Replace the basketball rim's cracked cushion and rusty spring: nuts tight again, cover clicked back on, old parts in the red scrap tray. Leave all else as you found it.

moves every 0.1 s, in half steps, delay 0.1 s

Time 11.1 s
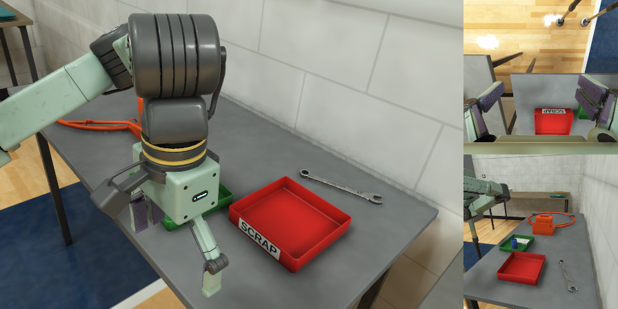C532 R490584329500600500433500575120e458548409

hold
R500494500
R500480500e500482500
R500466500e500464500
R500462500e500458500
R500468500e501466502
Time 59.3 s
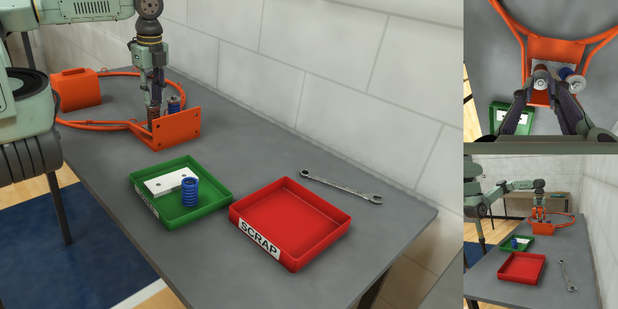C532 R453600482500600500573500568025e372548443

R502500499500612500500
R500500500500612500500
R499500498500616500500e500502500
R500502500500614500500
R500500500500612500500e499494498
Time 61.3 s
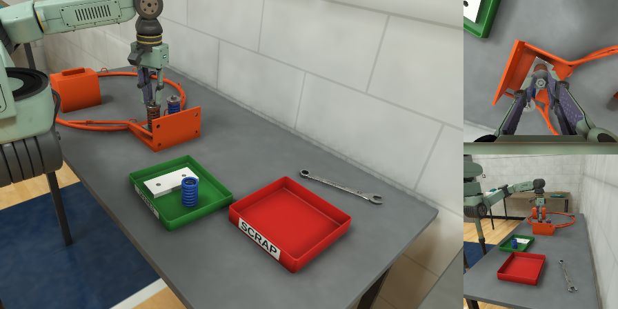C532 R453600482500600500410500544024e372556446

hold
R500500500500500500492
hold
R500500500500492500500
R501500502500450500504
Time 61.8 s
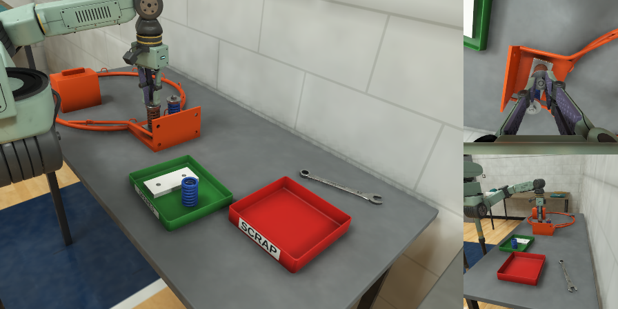C532 R453600482500600500415500553016e372557446

R501500502500408500500
R500500500501390502500e499462487
R498500501501384502500
R498500501500386500500
R498500501500386500500
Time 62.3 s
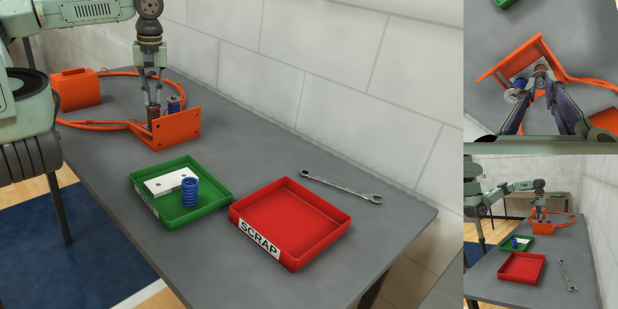C532 R453600482500600500403500475016e372550444

R500500500500384500500e502474490
R500500500500384500500e501492497
R500500500500388500500
R500500500500386500500e500500500
R499500498500384500500
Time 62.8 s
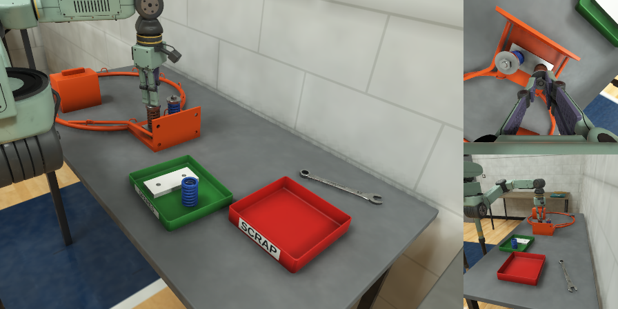C532 R453600482500600500476500403016e372544442

R499500498500384500500e498504501
R499500498498384501500e501502502
R499500498498386501500e500510504
R499500498500386500500e500502500
R499500498500386500500e500500500
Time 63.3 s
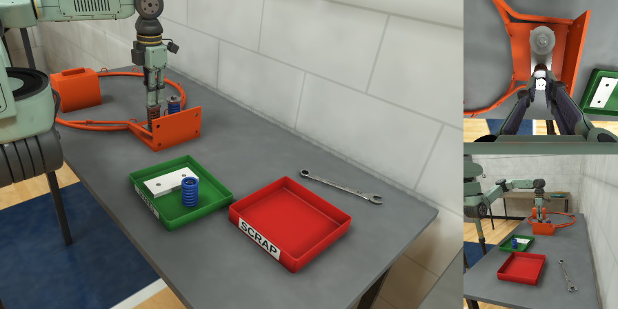C532 R453600483500600500576500435016e372545442

R502500499500388500500e500500500
R502500499500386500500e499506503
R502500499500386500500e501502502
R502500499500384500500e501492497
R502500499500386500500e500500500
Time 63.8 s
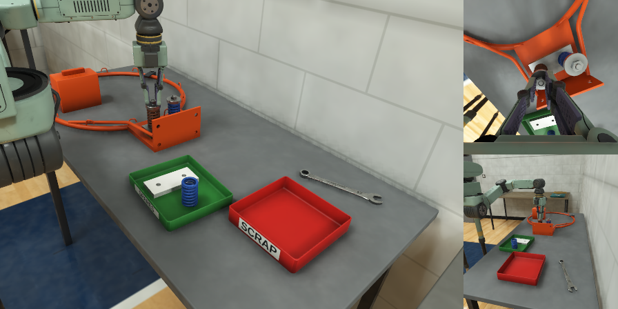C532 R452600482500600500593500537016e372545442

R502500499500386500500e502496499
R502500499500386500500e498504501
R502500499500392500510
R501500502500436500509e501492497
R501500502500476500500
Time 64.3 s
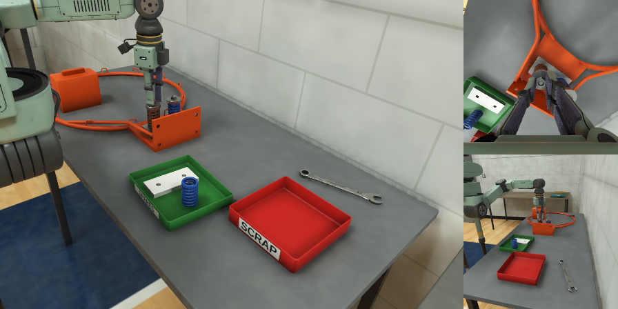C532 R453600482500600500513500599018e372544442

R500500500
R500500500500508500500
R500500500500548500500
R500500500500592500500
R500500500500612500500
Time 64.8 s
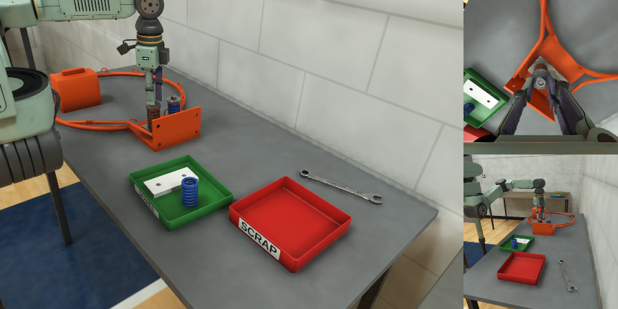C532 R453600482500600500518500598025e372545442

R500500500500612500500
R500500500500614500500e499540513
R500500500500614500500
R500500500500616500500e499510503
R500500500500612500500e499496498
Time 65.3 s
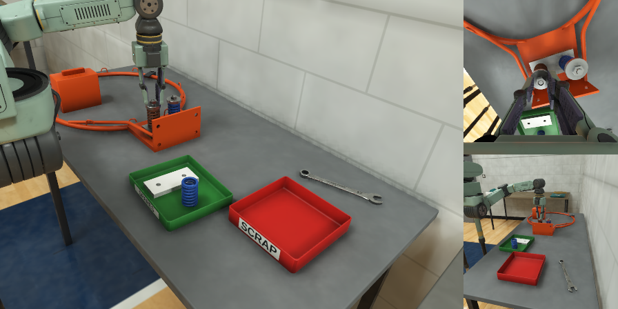C532 R453600482500600500595500530025e371555446

R500500500500614500500
R500500500500614500500e499494498
R500500500500616500500
R499500498500614500500e499496498
R500502500500616500500e499496498
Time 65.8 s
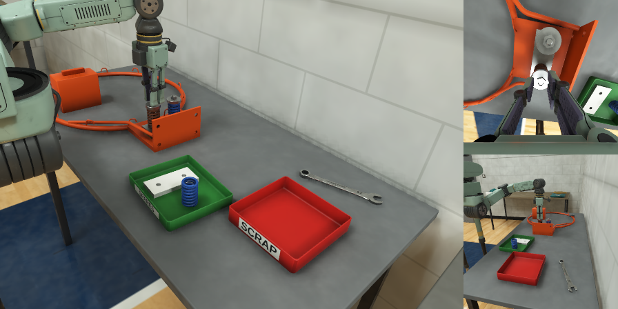C532 R453600482500600500572500430025e372555446

R498500501500614500500
R500500500500614500500e500500500
R500500500500616500500e502494499
R500498500500612500500e501504502
R500500500500612500500e499494498
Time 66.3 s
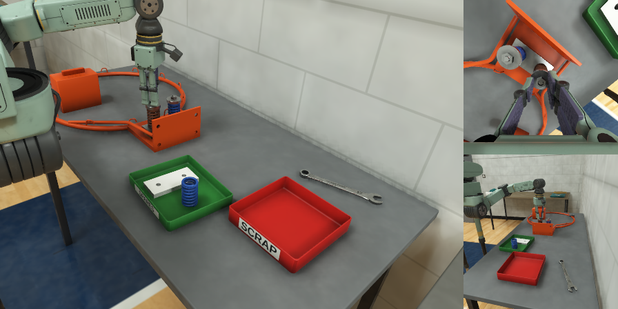C532 R453600482500600500470500405025e372554446

R500502500500614500500
R500500500500616500500e499496498
R500500500500614500500e501492497
R500500500500614500500
R500500500500612500500e500500500
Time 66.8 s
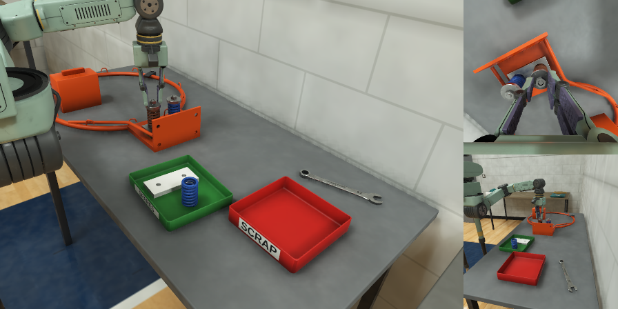C532 R453600482500600500402500483025e371554446

R500500500500608500487e502494499
R500498500500566500500
R500500500500522500500
hold
R498500501500498500493
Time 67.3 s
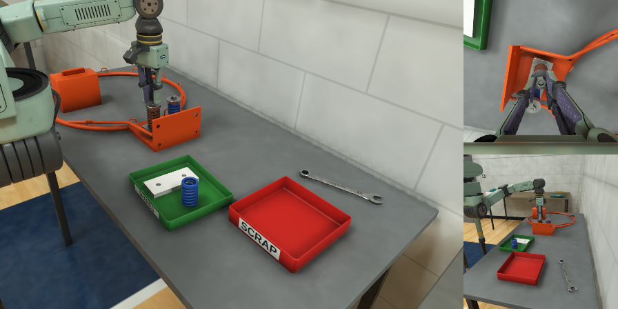C532 R453600482500600500415500553017e372555446

hold
R498500501500500500493
R498500501501500502504
hold
hold
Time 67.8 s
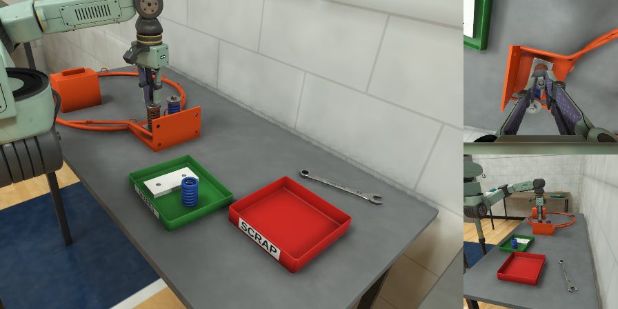C532 R453600482500600500415500552016e372555446

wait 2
R498500501500450500500
R498500501500402500500e500468489
R498500501500386500500
R498500501500384500500
R498500501498384501500
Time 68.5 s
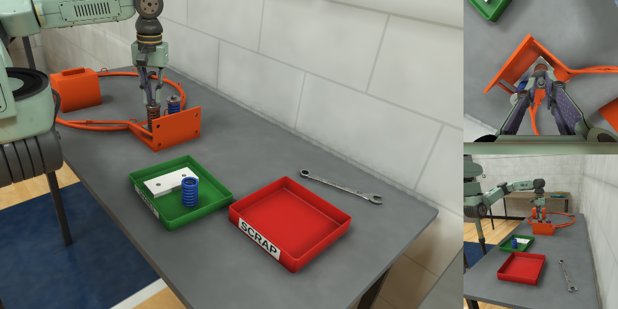C532 R453600482500600500400500498016e371550444

R498500501498382501500e503476492
R497500499501384502500e503488497
R499500498501386502500e501492497
R499500498498384501500e500500500
R499500498498384501500e500500500
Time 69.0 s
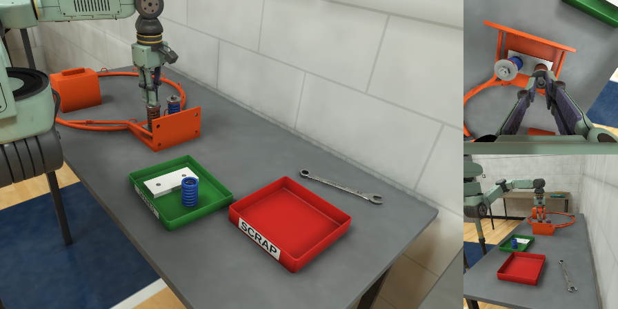C532 R453600483500600500456500410016e372545442

R499500498500384500500e499506503
R499500498500382500500
R499500498500384500500e500502500
R501500497500384500500e500502500
R502500499499386498500e499508503
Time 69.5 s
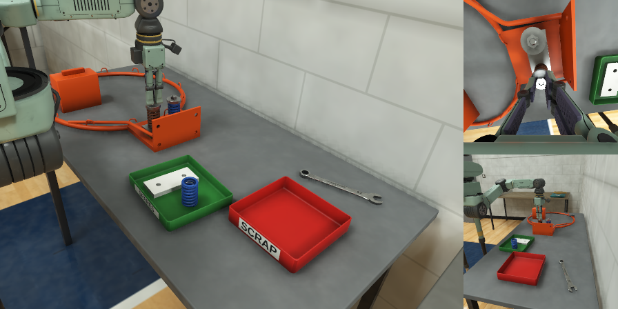C532 R453600483500600500560500420016e372545442

R502500499500386500500e500500500
R502500499500384500500e501504502
R502500499499386498500e500500500
R502500499499386498500e499496498
R502500499500384500500e500500500
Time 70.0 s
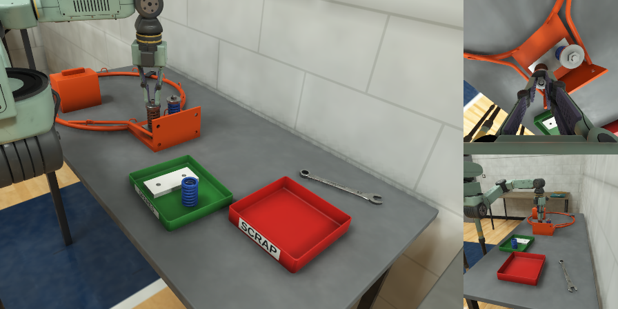C532 R452600482500600500599500516016e372545442

R503500501500388500500e501504502
R503500501500386500500e498504501
R503500501502386499500
R501500502502394499510
R501500502500434500509
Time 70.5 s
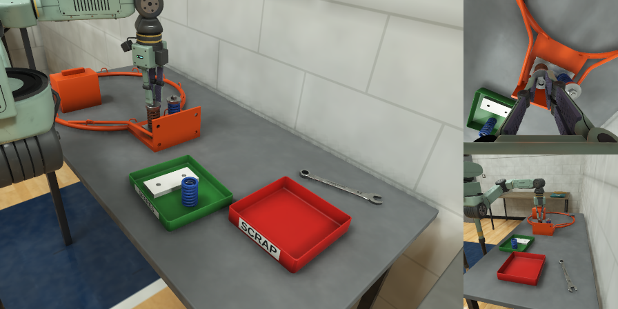C532 R453600482500600500531500595016e372543442

R501500502500476500500
hold
R500500500500508500500e497510503
R500500500500548500500e495524509
R500500500500592500500
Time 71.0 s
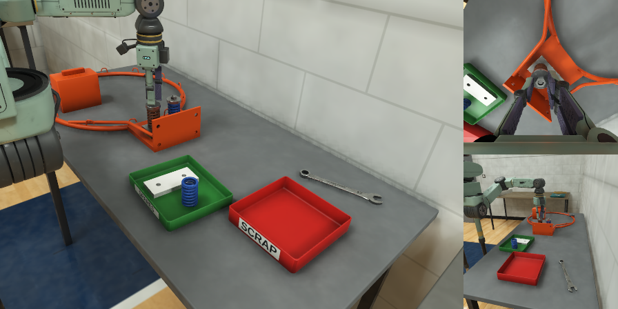C532 R453600482500600500504500600025e372541441

R500500500500612500500
R500500500500612500500
R500500500500614500500
R500502500500616500500
R500502500500616500500
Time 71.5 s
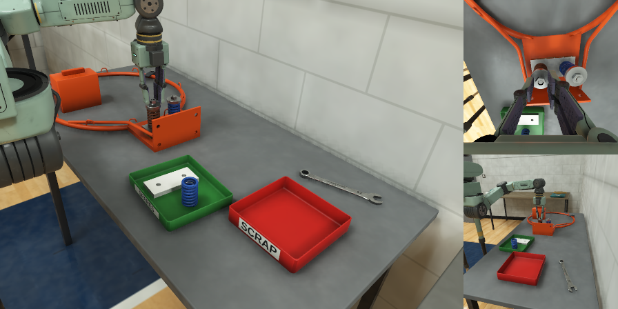C532 R453600482500600500586500551025e372550444

R500500500500614500500e501516506
R500500500500614500500e498504501
R500500500500612500500
R500500500500614500500e499496498
R500500500500616500500
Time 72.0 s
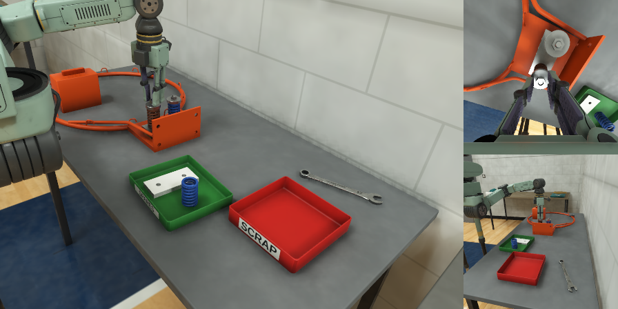C532 R453600482500600500585500448025e372555446

R499500498500614500500e500500500
R500500500500614500500e498490496
R498500501500616500500
R500500500500616500500e500502500
R501502502500614500500e499496498
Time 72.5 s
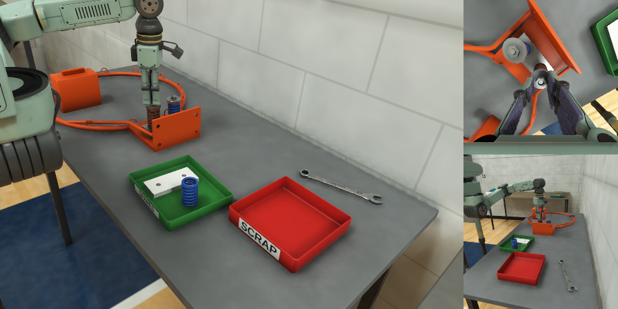C532 R453600482500600500492500400025e372555446

R500500500500614500500
R500500500500616500500e499494498
R500500500500616500500
R499498498500612500500e500500500
R500500500500614500500e501492497
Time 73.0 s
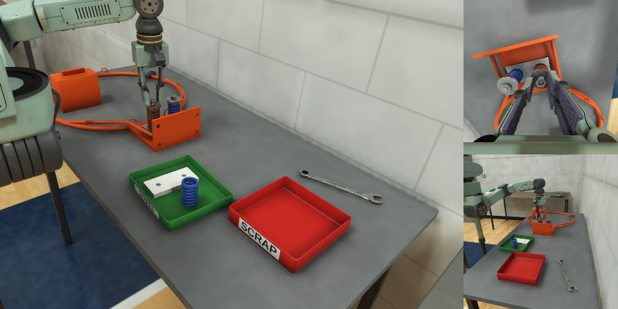C532 R453600482500600500408500461025e372555446

R500500500500614500500
R500500500500608500487
R500500500500566500500
R500500500500524500500
hold
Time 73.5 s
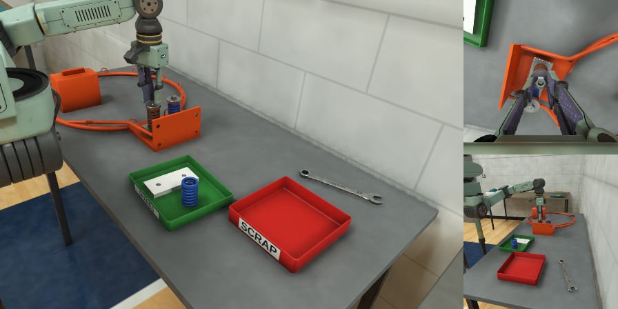C532 R453600482500600500414500551020e372557447

R498500501500500500493
hold
R498500501501492502493
R498500501501450502504
R498500501500406500500
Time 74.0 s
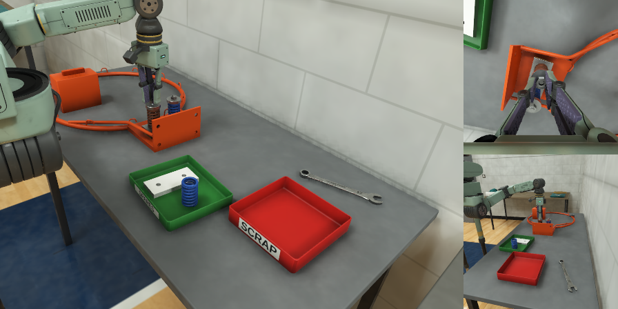C532 R453600482500600500414500551016e372557447

R498500501500390500500e499462487
R498500501498382501500
R498500501498382501500
R497500499501386502500
R497500499501382502500
